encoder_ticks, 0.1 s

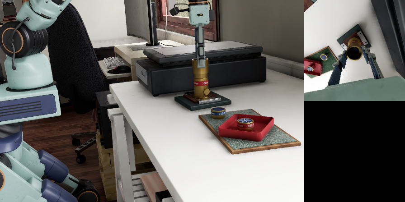R joints 36 44 53 83 -36 71 -139, 582 -33 892, -1 0 -100, 34 94 0, 53. Torso joints 246. Base. Camera 39 -1205 1110, 28 92 -26, 95 -31 -7
2460,2551,2647,2998,1639,2851,466,53,246,0,0,2048

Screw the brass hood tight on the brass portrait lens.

2456,2545,2636,3002,1649,2844,530,45,246,0,0,2048
